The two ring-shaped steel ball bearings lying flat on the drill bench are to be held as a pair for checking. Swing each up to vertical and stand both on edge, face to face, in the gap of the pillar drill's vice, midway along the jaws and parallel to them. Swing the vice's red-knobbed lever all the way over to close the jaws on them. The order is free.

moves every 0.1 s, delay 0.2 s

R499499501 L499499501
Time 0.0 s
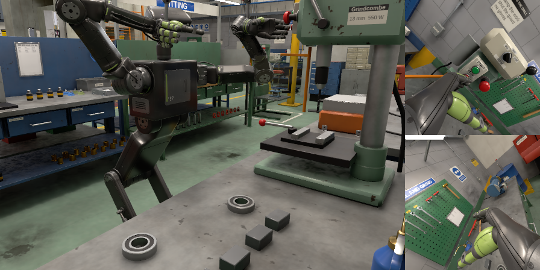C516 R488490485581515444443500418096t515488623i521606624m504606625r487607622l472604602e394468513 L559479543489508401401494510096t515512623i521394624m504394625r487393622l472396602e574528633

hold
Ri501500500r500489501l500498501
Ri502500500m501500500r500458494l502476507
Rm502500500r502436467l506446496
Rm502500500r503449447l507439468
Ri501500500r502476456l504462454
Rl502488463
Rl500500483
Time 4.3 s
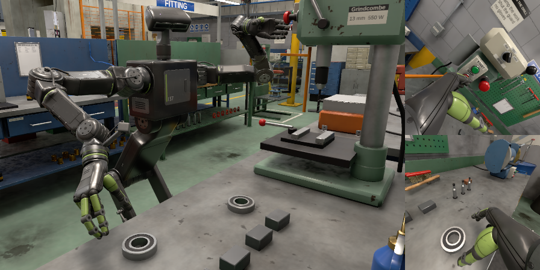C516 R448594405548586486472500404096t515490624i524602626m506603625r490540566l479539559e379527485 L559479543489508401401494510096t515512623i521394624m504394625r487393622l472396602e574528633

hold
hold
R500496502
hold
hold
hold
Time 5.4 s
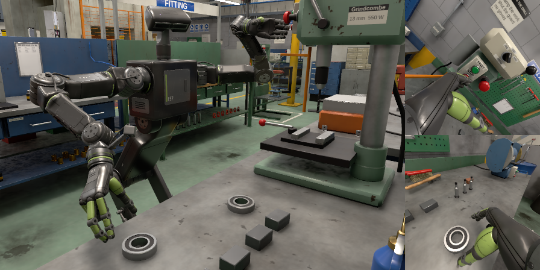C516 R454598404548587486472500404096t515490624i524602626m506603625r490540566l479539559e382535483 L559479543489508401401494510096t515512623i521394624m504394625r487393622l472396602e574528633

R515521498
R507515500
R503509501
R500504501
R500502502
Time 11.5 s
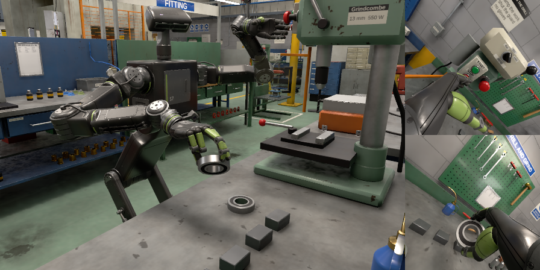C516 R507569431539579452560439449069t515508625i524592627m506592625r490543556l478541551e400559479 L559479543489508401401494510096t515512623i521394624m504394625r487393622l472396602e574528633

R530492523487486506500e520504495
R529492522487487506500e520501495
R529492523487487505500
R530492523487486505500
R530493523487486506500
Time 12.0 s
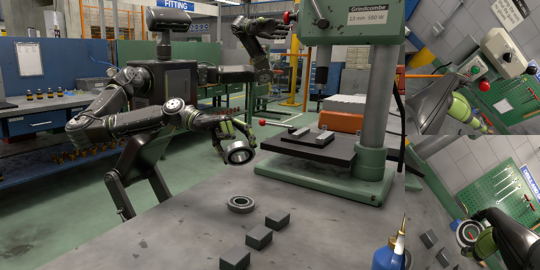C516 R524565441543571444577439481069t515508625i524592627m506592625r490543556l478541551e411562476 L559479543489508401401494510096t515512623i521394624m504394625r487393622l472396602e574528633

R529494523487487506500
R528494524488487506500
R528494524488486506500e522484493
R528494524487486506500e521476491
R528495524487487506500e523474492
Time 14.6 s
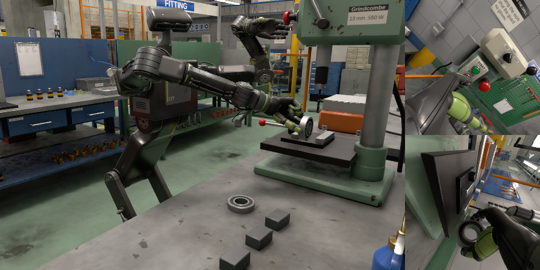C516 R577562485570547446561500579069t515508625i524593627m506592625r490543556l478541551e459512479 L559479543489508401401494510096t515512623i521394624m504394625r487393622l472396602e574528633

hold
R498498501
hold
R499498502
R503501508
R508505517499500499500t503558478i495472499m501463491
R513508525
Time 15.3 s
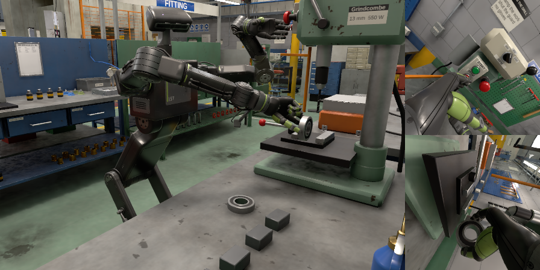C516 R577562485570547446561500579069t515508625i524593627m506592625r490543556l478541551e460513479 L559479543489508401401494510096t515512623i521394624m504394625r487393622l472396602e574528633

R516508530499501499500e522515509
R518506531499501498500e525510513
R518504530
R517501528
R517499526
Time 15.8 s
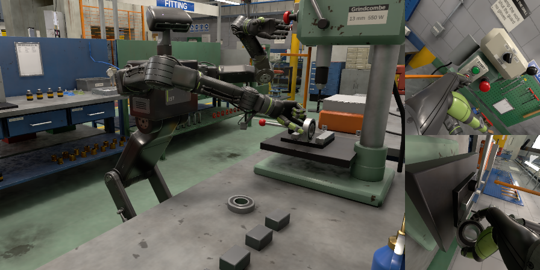C516 R586567499570544444562500579069t515508624i524592627m507592625r490543556l478541551e471519484 L559479543489508401401494510096t515512623i521394624m504394625r487393622l472396602e574528633

R517499525
R516499523
R511501518
R506504512
R502503505
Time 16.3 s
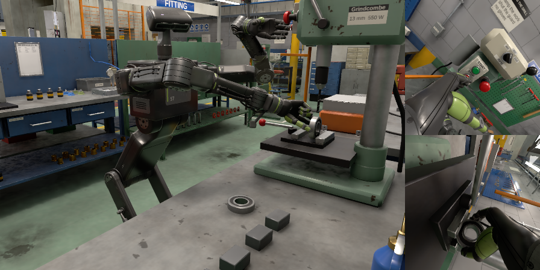C516 R596568512570544444562500579069t515508624i524592627m507592625r490543556l478541551e481520492 L559479543489508401401494510096t515512623i521394624m504394625r487393622l472396602e574528633

Rt506559479
hold
hold
Rt505547488i496479500m500471495
R499501501t501517499i498493501m500490500
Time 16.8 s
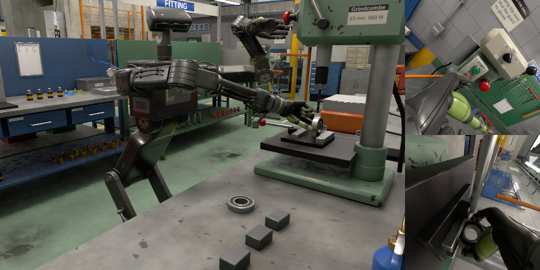C516 R597569514571544444562500579069t513508624i524592627m507592625r490543556l478541551e483521493 L559479543489508401401494510096t515512623i521394624m504394625r487393622l472396602e574528633

R499500502t500499500i500501500m500501500
Rt500497499i500503500m501503500
R499499501t500496499i500504500m501505500
R499498501t502482498i500510498m500514500r500498504l500499503
Ri500509498m499510500r500499504
Rt502491500m499503500r500498507l501498506
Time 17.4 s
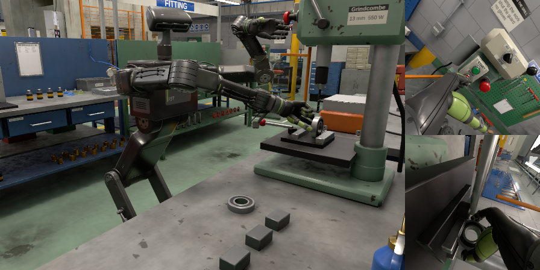C516 R598569514571544445562500579084t513499624i524598626m508599626r490543557l478541551e483521494 L559479543489508401401494510096t515512623i521394624m504394625r487393622l472396602e574528633

Rt501503501i500502500m499494500r500500504l501499503
Rt500506502i500497501r499500504l500500502
R499499500t500505501i500494501m500496500r500500502l500500502
Ri500496500r500500502
Ri500499499
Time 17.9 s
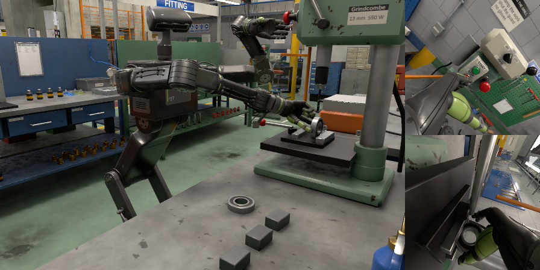C516 R598569514571544444562500579091t515493624i524600626m506599626r490541564l478540557e483521494 L559479543489508401401494510096t515512623i521394624m504394625r487393622l472396602e574528633

Ri500502498r500499501l500500502
Ri500503498r500499501
Ri500503498
Ri500504498r500500501l501500501
Ri500504498
Ri501504498
R494496502t500495500i501509498m500505500
R486491508
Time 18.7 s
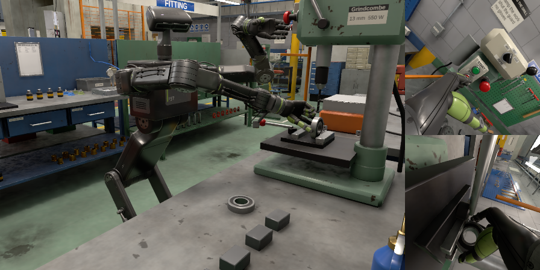C516 R598569515570544444562500579086t515495624i523594628m506599626r490540566l479539560e483521494 L559479543489508401401494510096t515512623i521394624m504394625r487393622l472396602e574528633

R475486512502502500500i500508498
R465483509506505499500
R463483503510508498500
R467488494513511497500
R472493487514512497500
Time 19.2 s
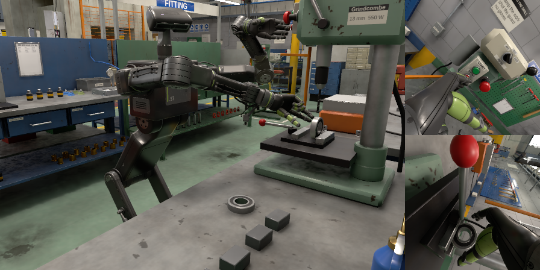C516 R585562519568547444567493574096t515490624i524603625m507603626r490540566l479539560e475519487 L559479544489508401401494510096t515512623i521394624m504394625r487393622l472396602e574528633

R475495482514512498500
R476496480515512498500
R477497479515512497500
R478498478514513497500
R478499477514513497500
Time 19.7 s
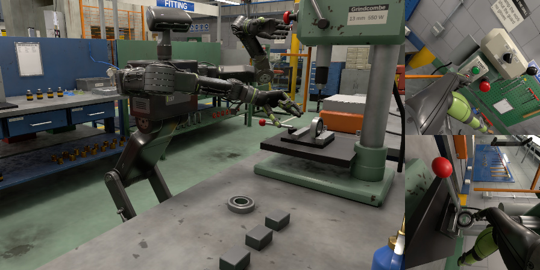C516 R571560510558560444580472553096t515490623i524603625m507603626r490540566l479539560e463524478 L559479543489508401401494510096t515512623i521394624m504394625r487393622l472396602e574528633

R479500477514512497500
R480501476514512498500
R480502476514512498500
R481501476514512497500
R481502476514512497500
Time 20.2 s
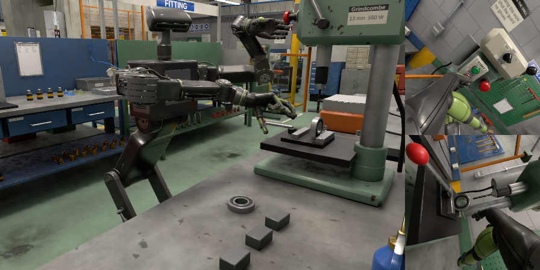C516 R560562497548571449587457524096t515490623i524603625m507603626r490540566l479539560e452530473 L559479543489508401401494510096t515512623i521394624m504394625r487393622l472396602e574528633

R480503476514512497500
R480504476514512498500
R480504476514512498500
R481504476514512497500
R481505476514512497500
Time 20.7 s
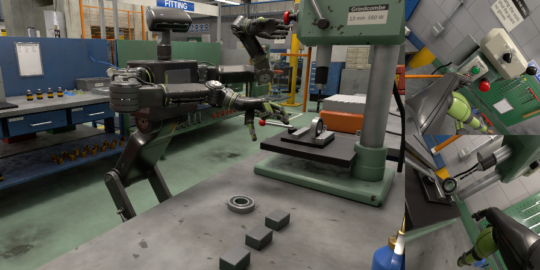C516 R549564485542581459587451492096t515490623i524603625m507603626r490540566l479539560e440534470 L559479543489508401401494510096t515512623i521394624m504394625r487393622l472396602e574528633

R481506476514512497500
R480507477514512497500
R480508477514512498500
R480508477514512498500
R480509478514513497500
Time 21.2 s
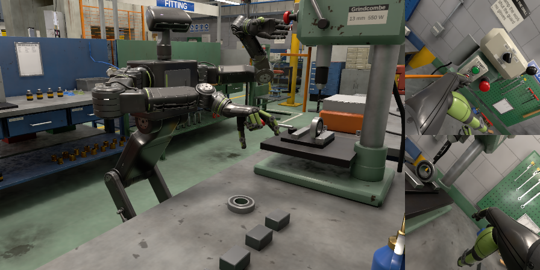C516 R539568472539588472578453460096t515490623i524603625m507603626r490540566l479539560e428538469 L559479543489508401401494510096t515512623i521394624m504394625r487393622l472396602e574528633

R480510479514513497500e481500500
R480511479514512497500
R481513479514512497500
R481515481514512498500
R481515482514512498500
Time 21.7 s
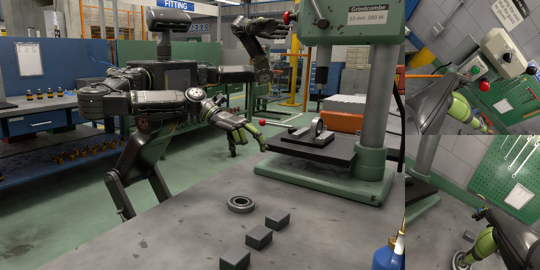C516 R529575461539591487563463432096t515490623i524603625m507603626r490540566l479539560e418539470 L559479543489508401401494510096t515512623i521394624m504394625r487393622l472396602e574528633

R481516482514512497500
R482518483514512497500
R482520484514512497500
R483521485514512497500
R484521487514511498500
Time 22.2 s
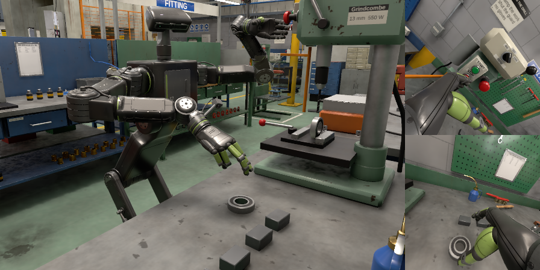C516 R519585452543590502544481412096t515490623i524603625m507603626r490540566l479539560e410541471 L559479543489508401401494510096t515512623i521394624m504394625r487393622l472396602e574528633

R486520489513510498500
R489515492510509498500
R493509496506505499500
R497504499502502500500
R498502500501501500500
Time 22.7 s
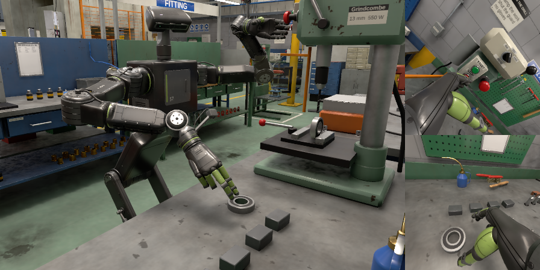C516 R513594447548587513528499404096t515490623i524603625m507603626r490540566l479539560e407543472 L559479543489508401401494510096t515512623i521394624m504394625r487393622l472396602e574528633

R499501501501501500500
hold
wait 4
R501498502
hold
hold
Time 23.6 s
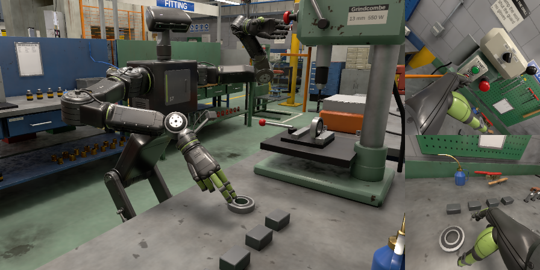C516 R512595446548587513527500404096t515490623i524603625m507603626r490540566l479539560e407543472 L559479543489508401401494510096t515512623i521394624m504394625r487393622l472396602e574528633

hold
R507503504
R515509508
R522515511
R526519512
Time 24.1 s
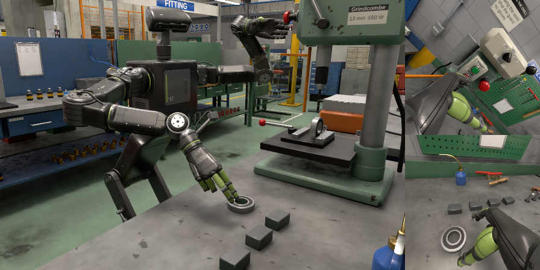C516 R516597448548587514527500404096t515490623i524603625m507603626r490540566l479539560e410544472 L559479543489508401401494510096t515512623i521394624m504394625r487393622l472396602e574528633

R522522511
R514521508
R506516504
R502509502
R501504501
